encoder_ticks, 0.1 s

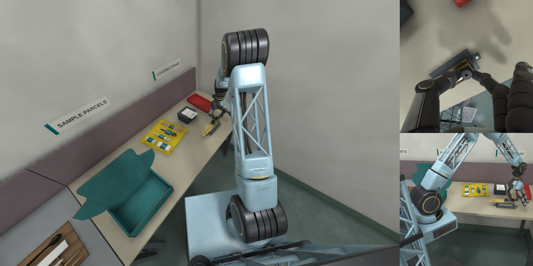R joints -2 41 -9 97 9 43 70, 760 -61 80, 0 0 -100, 14 -99 0, 19, tips 0 -22 175, 30 112 168, 0 20 178, -30 117 163. Torso joints 472. Camera 16 191 818, 63 -10 -77, -15 -99 0
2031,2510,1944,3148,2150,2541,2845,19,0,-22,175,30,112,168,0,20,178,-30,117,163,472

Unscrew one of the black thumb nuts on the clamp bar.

2083,2505,2017,3150,2083,2534,2607,4,0,-14,172,30,110,169,0,6,173,-30,109,169,472
